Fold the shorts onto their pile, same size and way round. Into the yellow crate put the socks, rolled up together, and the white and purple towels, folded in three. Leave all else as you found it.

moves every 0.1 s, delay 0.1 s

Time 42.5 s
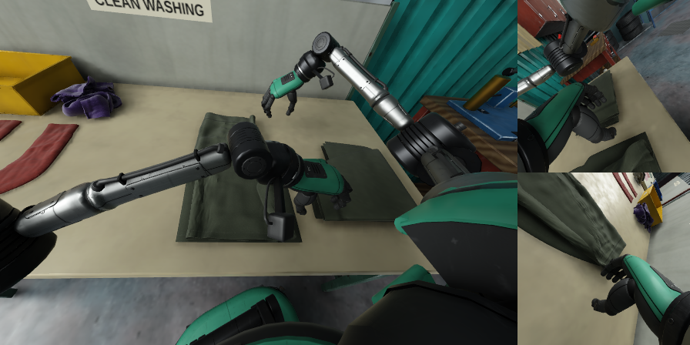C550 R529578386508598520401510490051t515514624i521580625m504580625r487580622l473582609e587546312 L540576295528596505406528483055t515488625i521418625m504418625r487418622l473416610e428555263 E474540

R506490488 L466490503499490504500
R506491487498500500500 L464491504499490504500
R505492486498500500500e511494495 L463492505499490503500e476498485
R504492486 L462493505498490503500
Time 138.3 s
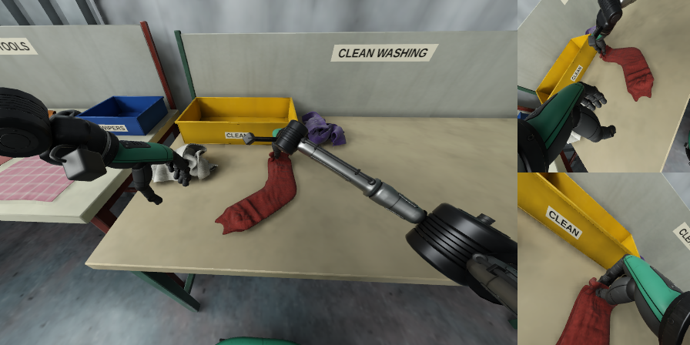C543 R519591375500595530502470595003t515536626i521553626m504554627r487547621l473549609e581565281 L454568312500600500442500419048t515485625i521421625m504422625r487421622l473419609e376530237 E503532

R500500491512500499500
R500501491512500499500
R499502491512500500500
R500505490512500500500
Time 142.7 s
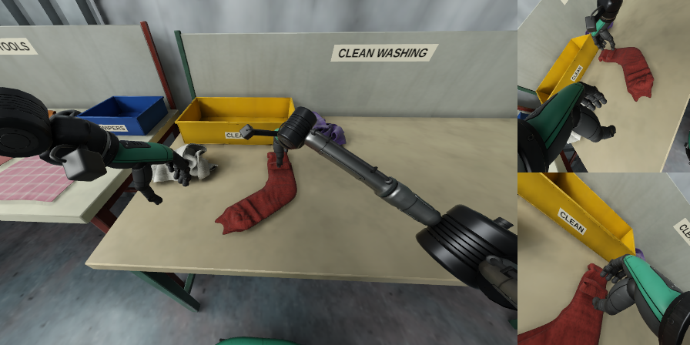C543 R519583361500599514502486599045t515517624i521577625m504577625r488577622l473579610e585565280 L454568312500600500442500419048t515485625i521421625m504422625r487421622l473419609e376530237 E503532

R500496512486500500500
R500497511488500500500
R501498510491500500500
R501499507493500500500
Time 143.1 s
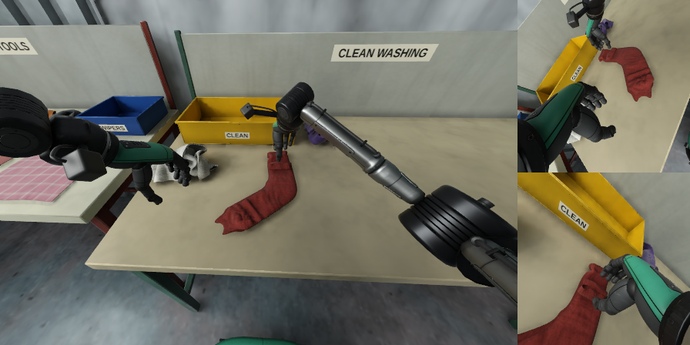C543 R519582365500600495502505600045t515517624i521577625m504577625r488577622l473579610e577559285 L454568312500600500442500419048t515485625i521421625m504422625r487421622l473419609e376530237 E503532

R500499504
hold
hold
hold
R500500502499500500500t500495500i500505500m500505500r500506500l500506500
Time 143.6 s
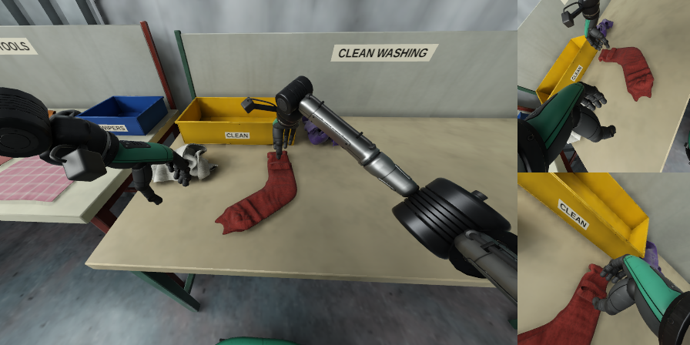C543 R519582366500599490502510599045t515517624i521577625m504577625r488577622l473579610e574557287 L454568312500600500442500419048t515485625i521421625m504422625r487421622l473419609e376530237 E503532

R500499505498500500500t500489500i500511500m500511500r500511500l500511499
R500498508497500500500t500484500i500515500m500515500r500516500l500512498
R500498510497500500500t500482500i500516500m500517500r500517500l500512497
R500499511496500500500t500485500i500512501m500515500r500515500l500510496
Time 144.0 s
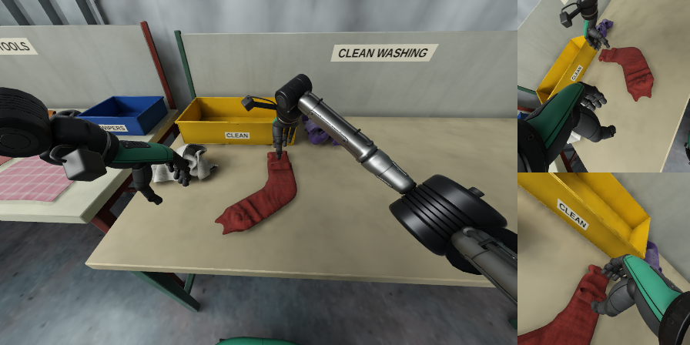C543 R519581368500599487502513599065t515507624i521587626m504587626r488588622l472589609e572555288 L454568312500600500442500419048t515485625i521421625m504422625r487421622l473419609e376530237 E503532

R500500511496500500500l500508497
R500501509497500500500i500504500l500505497
R500504507l500503499
R500507506499500500500
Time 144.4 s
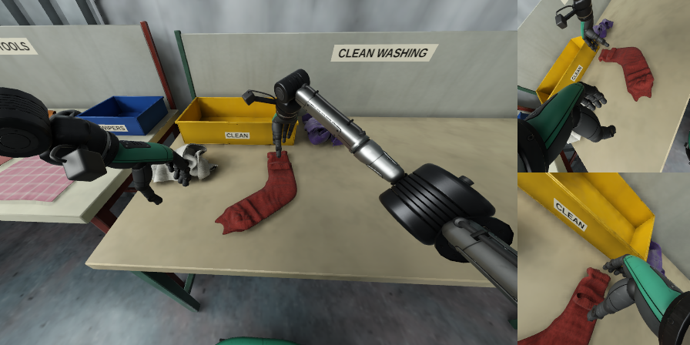C543 R519582372500598482502518598094t514492624i521600626m504602626r488602622l472600605e567552290 L454568312500600500442500419048t515485625i521421625m504422625r487421622l473419609e376530237 E503532

R501511506
R500512505
R500514504500500500500
R500513502
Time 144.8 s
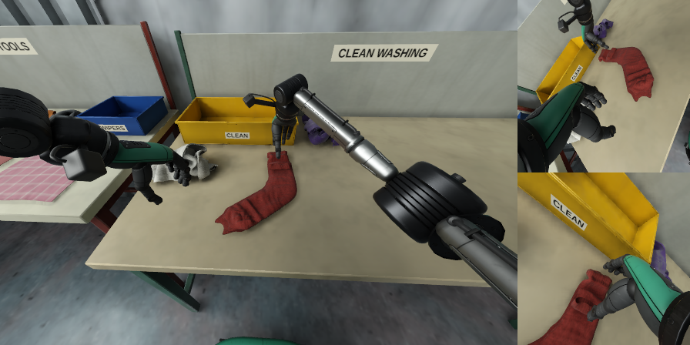C543 R519585374500598481502519598094t515492624i521601626m504602626r488603622l472601604e565551290 L454568312500600500442500419048t515485625i521421625m504422625r487421622l473419609e376530237 E503532

R500513500
R500513498
R500512497499500500500
R500508496
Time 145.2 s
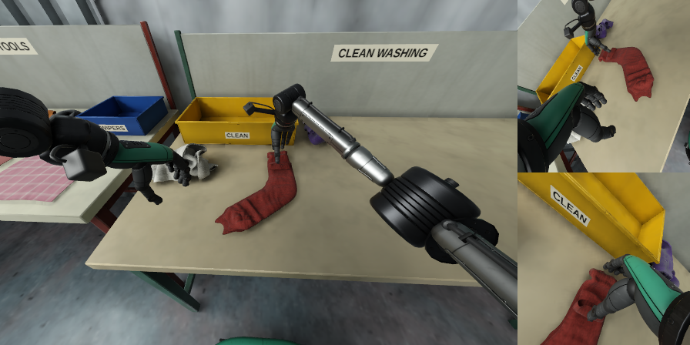C543 R519591375500598481502519598094t515492624i521601626m504602626r488603622l472601604e564554289 L454568312500600500442500419048t515485625i521421625m504422625r487421622l473419609e376530237 E503532

R500504495498500500500
R500501493497500500500
R500499490496500501500
R500497488496500500500
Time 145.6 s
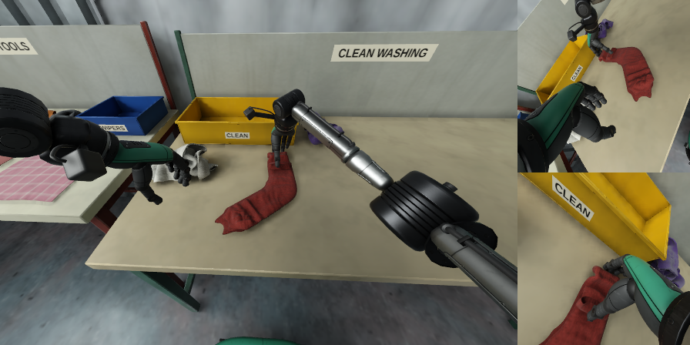C543 R519594372500597478502522597094t515492624i521601626m504602626r488603622l472601604e565555289 L454568312500600500442500419048t515485625i521421625m504422625r487421622l473419609e376530237 E503532

R500496487496500500500
R499496487496500500500e506498500
R500496488496500500500
R501495489
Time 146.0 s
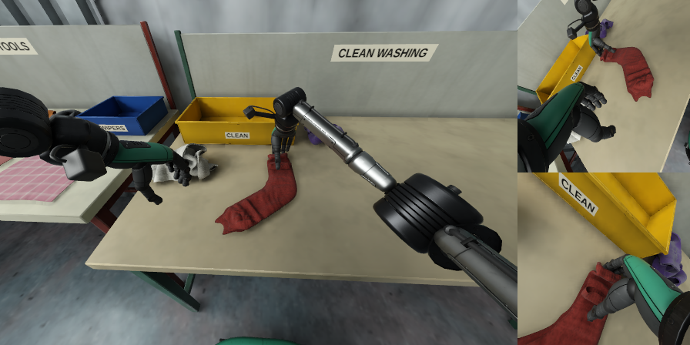C543 R519592367499596472502528596094t515492624i521601626m504602626r488603622l472601604e567556288 L454568312500600500442500419048t515485625i521421625m504422625r487421622l473419609e376530237 E503532

R500494489
R500494490
R500493490
R499494489502500500500
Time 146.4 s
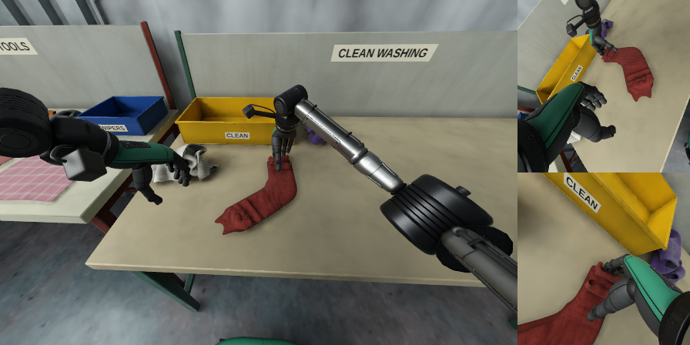C543 R519590363500596471502529596094t515492624i521601626m504602626r488603622l472601604e569556288 L454568312500600500442500419048t515485625i521421625m504422625r487421622l473419609e376530237 E503532

R499494488504500500500
R500495488506500500500
R500496487506500500500
R500498487507500500500
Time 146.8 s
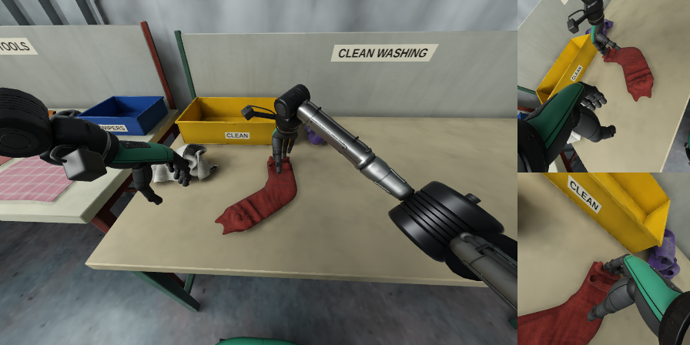C543 R519588359500597476502524597094t515492624i521601626m504602626r488603622l472601604e574559286 L454568312500600500442500419048t515485625i521421625m504422625r487421622l473419609e376530237 E503532

R500500488508500500500
R500502488509500500500
R500505488509500500500
R500506489508500500500
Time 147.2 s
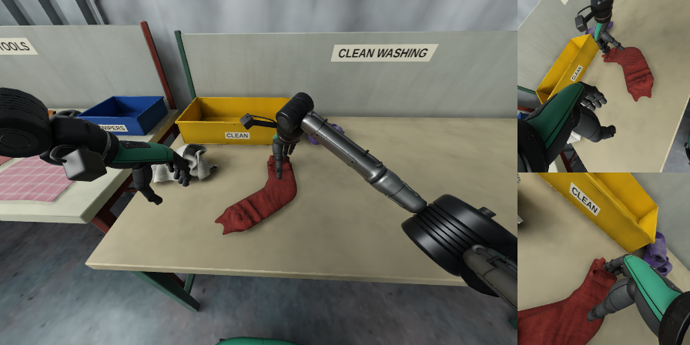C543 R519588354500599487502513599094t515492624i521601626m504602626r488603622l472601604e580563282 L454568312500600500442500419048t515485625i521421625m504422625r487421622l473419609e376530237 E503532

R499506490507500500500
R500505492506500500500
R500504494504500500500
R500503497502500500500
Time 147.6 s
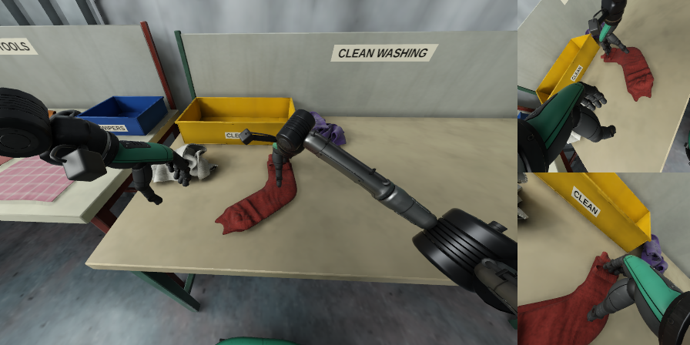C543 R519590350500600498502502600094t515492624i521601626m504602626r488603622l472601604e584567279 L454568312500600500442500419048t515485625i521421625m504422625r487421622l473419609e376530237 E503532

hold
hold
hold
hold
R500496500t500504500i500499500m500496500r500497500l500499501 L506502500t500503500i500497501m500496500r500497500l500497500
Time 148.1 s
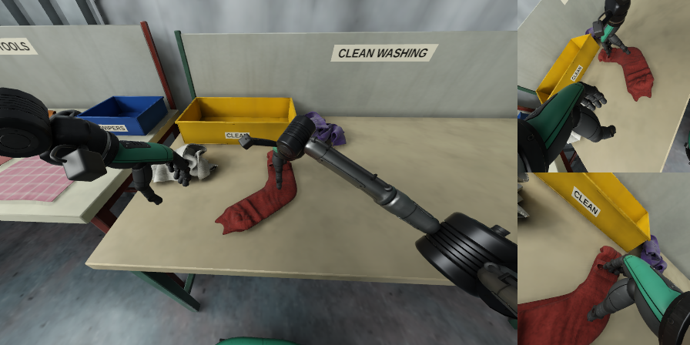C543 R519591350500600500502500600094t515492624i521601626m504602626r488603622l472601604e585568278 L454568312500600500442500419048t515485625i521421625m504422625r487421622l473419609e376530237 E503532

R501493499t500510500i500493500m500491500r500491500l500494503 L513505501500502500500
R501488499t500511500i500492500m500489500r500489500l500492504 L523509503500504500500m500497500r500497500l500497500
R503485498t500510500i500494499m500489500r500489500l500490504 L529511504500505500500e508496528
R504483497t500504500i500493499m500495500r500490500l500491503 L534513504500505500500e510494532
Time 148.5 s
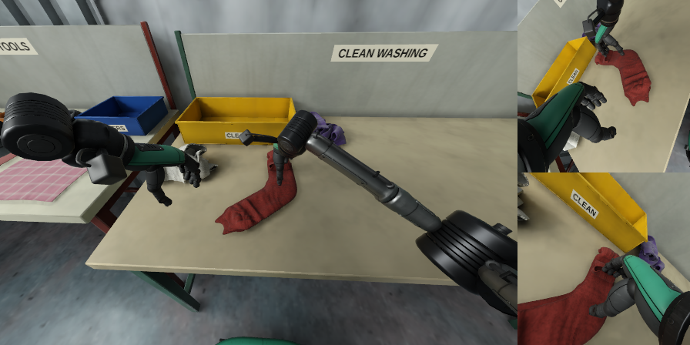C543 R519588350500600500502500600075t515502625i521593626m504592626r488593622l472595607e585567278 L460571313500600500439500421054t515487625i521418626m504418625r487418622l472416609e378530242 E503532

R505482496t500504500i500492499m500495500r500496500l500496501 L536514504501506500500
R507482495t500504500i500497500m500496500r500497500l500497500 L535515504501506500500
R508481495i500497500 L532513504500506499500
R508484494t500503500i500498500m500499500 L526512503500506499500
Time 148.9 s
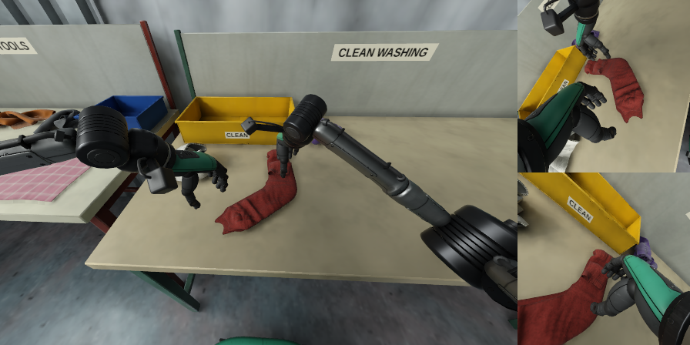C543 R521580348500600500502500600063t515508625i521586626m504586626r488586622l472587609e586565279 L474576315500600500433500426054t515488625i521418626m504418625r487418622l472416609e382528256 E503532

R509485494t500501500i500499500m500499500 L520511501500506500500
R510486494t500503500i500499500m500498500e509493498 L514509500501505500500
R511487493500499500500t500500499m500499500e510493497 L509508500500503500500
R512487493t500499500e511494496 L506507500500502499500
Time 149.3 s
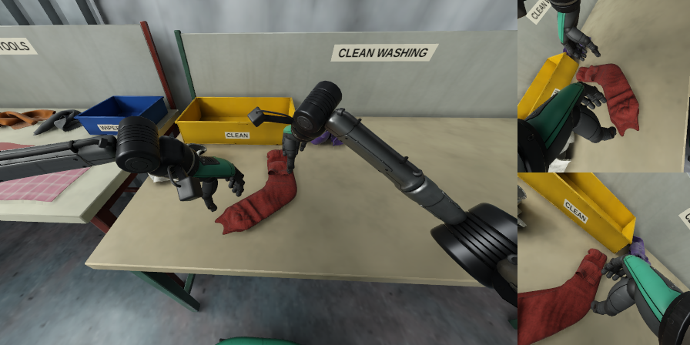C543 R525575345500600500502500600059t515510625i521585626m504584626r488586622l472587609e589563279 L482581316500600500427500432054t515488625i521418626m504418625r487418622l472416609e387529264 E503532

R514489492t500499500 L506508499
R516489491500499500500 L505508499
R518489490 L505507499500501500500
R519488490 L505506500
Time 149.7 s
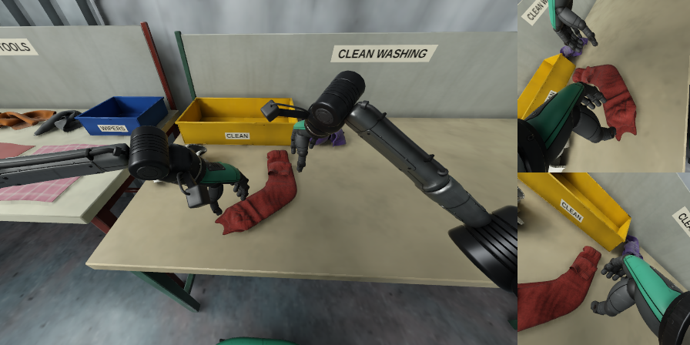C543 R531570342500600500501500600060t515509624i521584626m504584626r488586622l472587609e594561277 L484585316500600500426500433054t515488625i521418626m504418625r487418622l472416609e388530266 E503532

R521489489499499500500 L505507500
R523490489 L504507500500501500500
R525490488500499499500 L504507500
R526489487500499500500 L504506500
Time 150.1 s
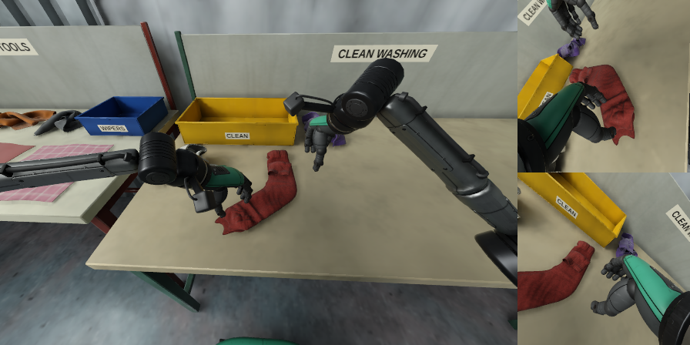C543 R540566338500600500500500600060t515510624i521584626m504584626r488585622l472587609e601560273 L486588316500600500425500434054t515488625i521418626m504418625r487418622l472416609e390531268 E503532

R528490486500499500500 L503506499500501500500
R530491486 L503505499
R531491485500499500500 L503505499
R533491485 L503505500500501500500
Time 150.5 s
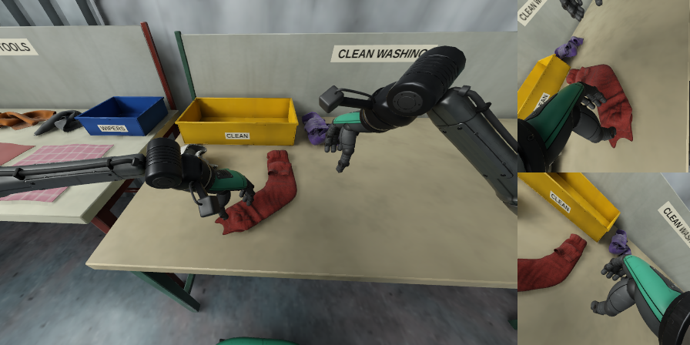C543 R551562332500600501498499600060t515510624i521584626m504584626r488585622l472587609e609559266 L488590316500600500424500435054t515488625i521418626m504418625r487418622l472416609e391532269 E503532

R535492484499499500500 L502505500
R536493483e526487468 L502504500500501500500
R537493483 L502503499
R539494482500499500500 L502503499501501500500
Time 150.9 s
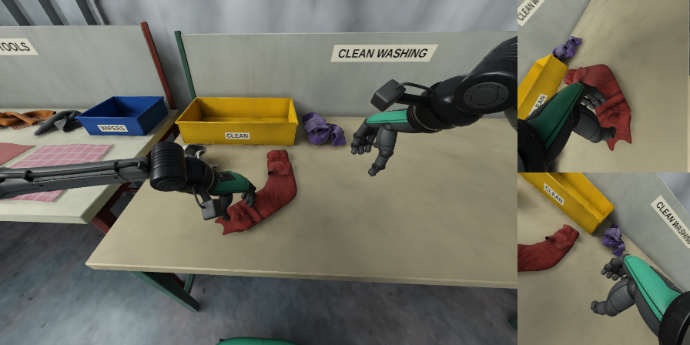C543 R566559326500600500497500600060t515510624i521584626m504584626r488585622l472587609e619555254 L489592316500600500424500436054t515488625i521418626m504418625r487418622l472416609e391533270 E503532

R539494482 L501502500
R531496486 L501502500500501500500
R521497490
R516499493 L500501500
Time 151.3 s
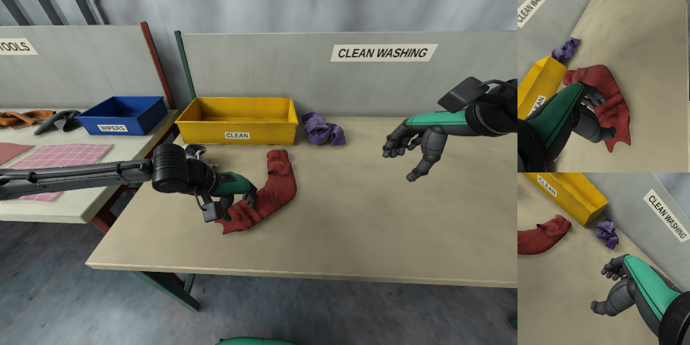C543 R579557319500600500496500600060t515510624i521584626m504584626r488585622l472587609e629547237 L489593316500600500423500436054t515488625i521418626m504418625r487418622l472416609e391533271 E503532

R516499493499499500500
R516498493e507448465 L500501500
R518498491500499500500e500421455
R526497487 L500500499500501500500
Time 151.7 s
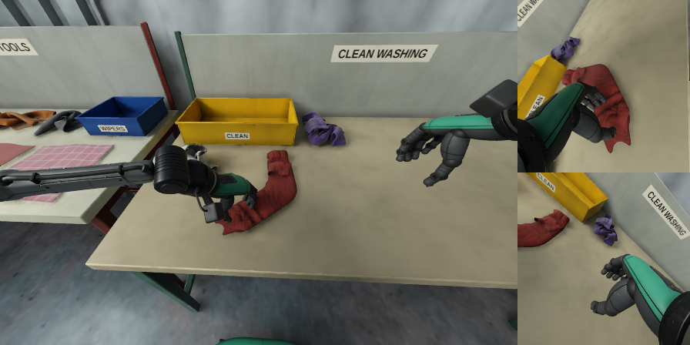C543 R586557317500600499495501600059t515510624i521584626m504584626r488585622l472587609e632535226 L489594316500600500423500436054t515488625i521418626m504418625r487418622l472416609e392534271 E503532

R531499485
R528496489
R519499492
R510500496
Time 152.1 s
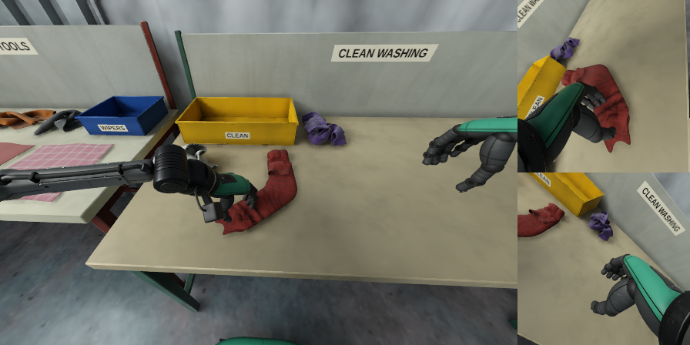C543 R597556312500600500495500600059t515510624i521584626m504584626r488585622l472587609e628511209 L489593316500600500422500437054t515488625i521418626m504418625r487418622l472416609e392534271 E503532

hold
hold
hold
hold
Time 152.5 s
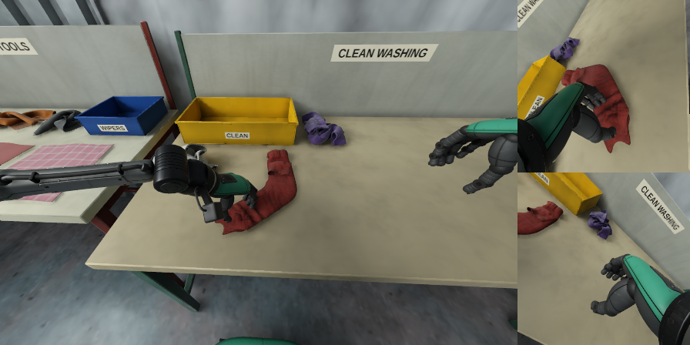C543 R598555311500600500495500600059t515510624i521584626m504584626r488585622l472587609e628510207 L489594316500600500422500437054t515488625i521418626m504418625r487418622l472416609e392534270 E503532

L500502499501500499500
L500504499
L500506498501500498500
L501506498
L500506498501500499500
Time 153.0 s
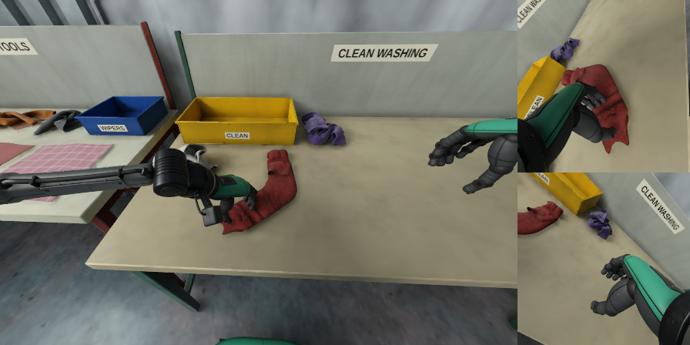C543 R598556311500600500495500600059t515510624i521584626m504584626r488585622l472587609e628510207 L489595316501600501422502437054t515488625i521418626m504418625r487418622l472416609e391535270 E503532

L501505499501500499500
L500503499501500499500
hold
Li501500499
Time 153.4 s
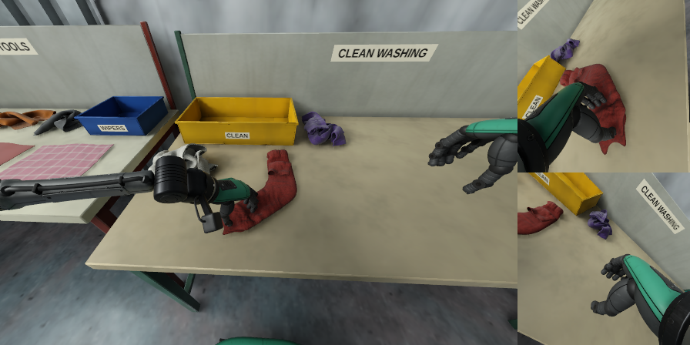C543 R598556311500600500495500600059t515510624i521584626m504584626r488585622l472587609e628510207 L490597315503600502422504437054t515488625i521418626m504418625r487418622l472416609e391536269 E503532

L500501500t500501500
Lt500498500i500502500m500502500r500502500l500503500
Lt500495500i500505500m500505500r500505500l500506500
L501501501l500506500
L502501502501500499500i500505500m500505500r500505500l500506500
